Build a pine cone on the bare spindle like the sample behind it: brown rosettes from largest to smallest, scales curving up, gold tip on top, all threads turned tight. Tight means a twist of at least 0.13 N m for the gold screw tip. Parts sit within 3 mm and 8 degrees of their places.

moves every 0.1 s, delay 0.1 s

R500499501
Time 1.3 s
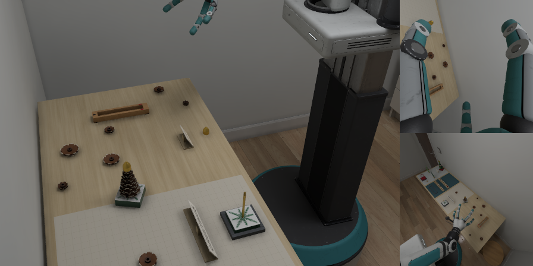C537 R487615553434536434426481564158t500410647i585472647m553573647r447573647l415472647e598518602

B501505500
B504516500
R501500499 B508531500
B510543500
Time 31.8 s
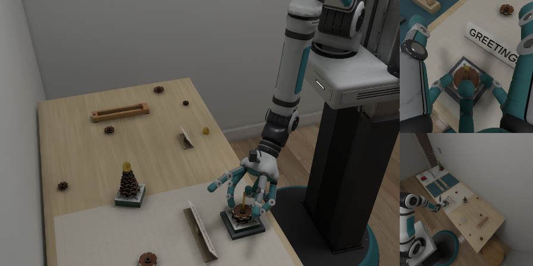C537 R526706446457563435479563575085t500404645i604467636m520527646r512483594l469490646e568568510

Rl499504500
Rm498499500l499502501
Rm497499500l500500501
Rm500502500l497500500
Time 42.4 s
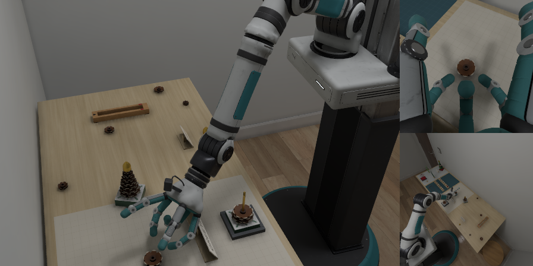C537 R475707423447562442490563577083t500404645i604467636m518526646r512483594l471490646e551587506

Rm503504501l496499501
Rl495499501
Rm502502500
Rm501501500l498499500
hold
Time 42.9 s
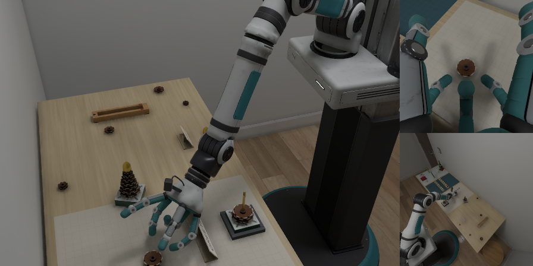C537 R475707423447562442490563577086t500404645i604467636m521529647r512483594l466489647e551587506

hold
R497504497t500502501
R493510493
R492513491
R492513491
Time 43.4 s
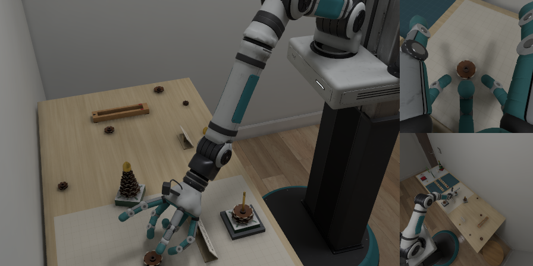C537 R473710421448562442490563577085t500406646i604467636m521529647r512483594l465489647e549592505

R492512491
R493509493
R497504496
R500500500
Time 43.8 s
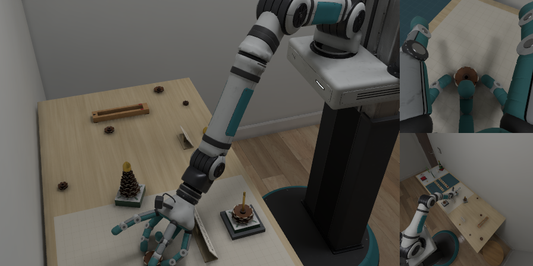C537 R470715417448562442490563577085t500406646i604467636m521529647r512483594l465489647e547599503

hold
hold
R500499501m495494500l508503500
hold
Rl506502500
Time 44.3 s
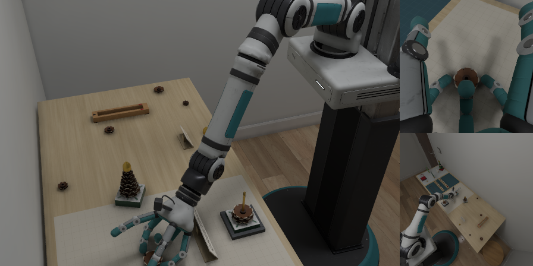C537 R469715417447562442490563577083t500406646i604467636m519527647r512483594l469490647e547599503

hold
Rm498497499l503501499
Rm497495499l505502499
Rm497494499l506503498
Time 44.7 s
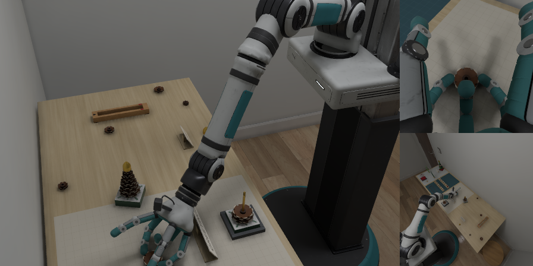C537 R469715417447562442490563577081t500406646i604467636m518524647r512483594l472490647e547599503

Rm496494498l507503497
Rm494495497l507504496
Rm493496496l507504496
hold
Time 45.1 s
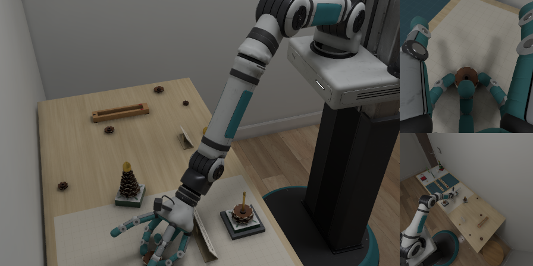C537 R469715417447562442490563577080t500406646i604467636m518523647r512483594l473491646e547599503

hold
R506488504t500498499m499500500l500501501
R512477508
R521469511500499501500
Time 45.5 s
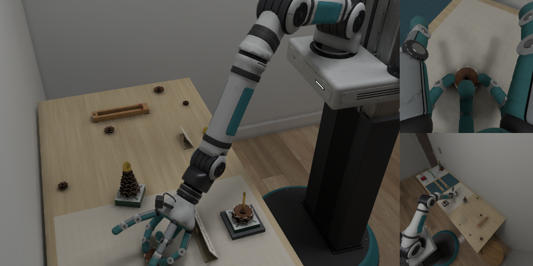C537 R472711418447562442490564577082t500405645i604467636m518524647r512483594l471490647e549594504

R529468514500497500500l502501499
R535469516500496500500
R537472518500495500500
R538474518500494500500
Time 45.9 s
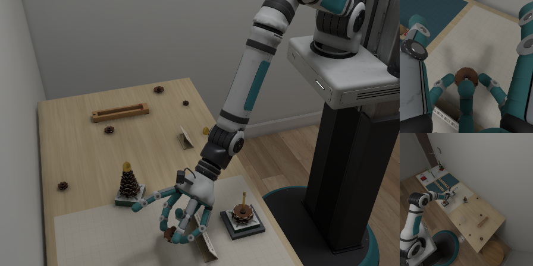C537 R486698425450562439485563576082t500404645i604467636m518524647r512483594l472491647e557577509

R538475519500494499500
R540478520500493499500
R540480521500493500500
R540481522500493500500
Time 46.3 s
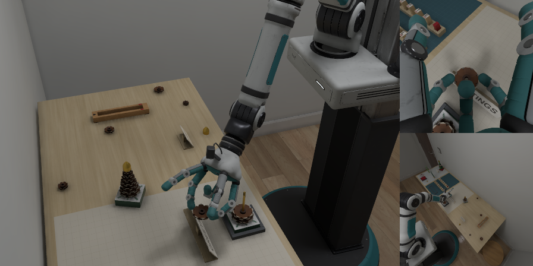C537 R504688433457562434478564574082t500404645i604467636m518524647r512483594l472491647e565563517

R540483523500492500500
R540486524500492500500
R538491523500492499500
R529499519500493499500
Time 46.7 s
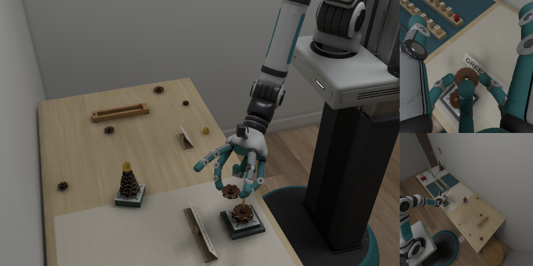C537 R521682443464562430470564571082t500404645i604467636m518524647r512483594l472491647e573554525

R519506513500495500500
R510506507
hold
R500499501500500499500
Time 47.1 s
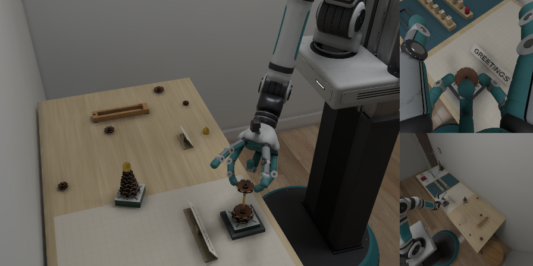C537 R526684446467562428467563570082t500404645i604467636m518524647r512483594l472491647e574554526

R500499501
hold
hold
hold
R500503501
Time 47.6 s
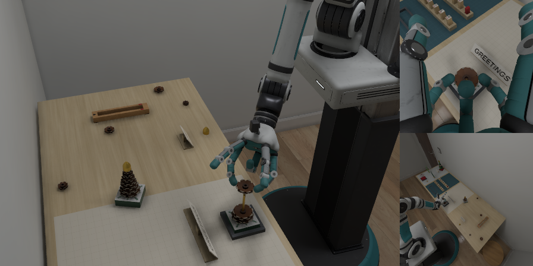C537 R526684446468562428467564570082t500404645i604467636m518524647r512483594l472491647e573554526

R500507500
R500509500
R501508501
R501511502
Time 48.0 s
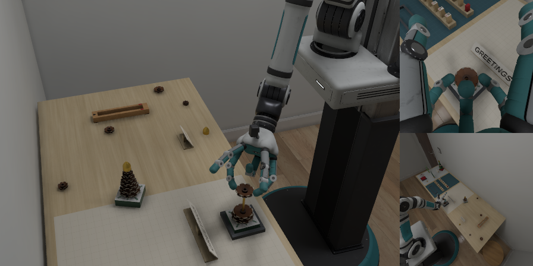C537 R526688446468562428467564570082t500404645i604467636m518524647r512483594l472491647e571556523

R500516502
R500523501
R501527501
R501525501
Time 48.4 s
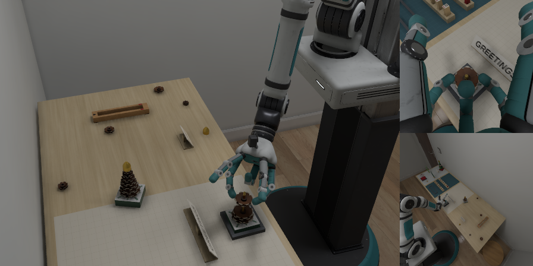C537 R526698446468562428467564570082t500404645i604467636m518524647r512483594l472491647e566563517

R501518501
R501509501
hold
hold
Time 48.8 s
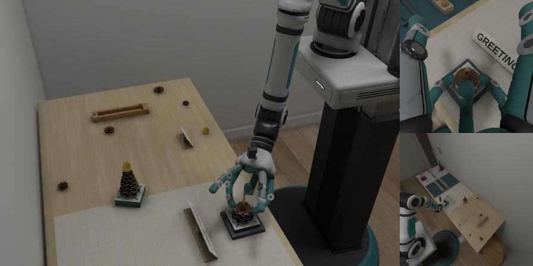C537 R526704446468562428467564570083t500404645i604467636m519524647r512483594l472491647e564567513

hold
Rm502502500l497499500
Rm502503500
hold
Rl497499500
hold
Rm500501500
hold
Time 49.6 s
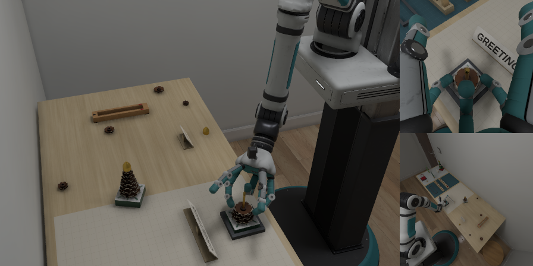C537 R526704446468562428467564570085t500404645i604467636m520527647r512483594l468489647e564567513

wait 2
R501488504m500501499
R501476508
R498471521500503500500
R493473535500507500500
